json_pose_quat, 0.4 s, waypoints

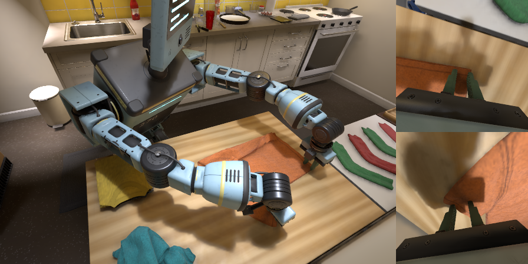R 714 -7 17, 12 32 -94, -94 35 0, 29. L 729 288 15, 6 17 -98, 94 -35 0, 24. Base. Camera 707 -412 648, -47 56 -68, 74 67 4
{"right": {"position": [0.714, -0.007, 0.017], "rotation": [0.145, -0.563, 0.807, 0.100], "gripper": 0.029}, "left": {"position": [0.729, 0.288, 0.015], "rotation": [0.051, -0.819, -0.566, -0.073], "gripper": 0.024}, "base": [0.000, 0.000, 0.000]}

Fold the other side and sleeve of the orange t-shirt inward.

{"right": {"position": [0.705, -0.004, 0.015], "rotation": [0.141, -0.563, 0.808, 0.101], "gripper": 0.018}, "left": {"position": [0.722, 0.290, 0.012], "rotation": [0.051, -0.819, -0.566, -0.074], "gripper": 0.015}}
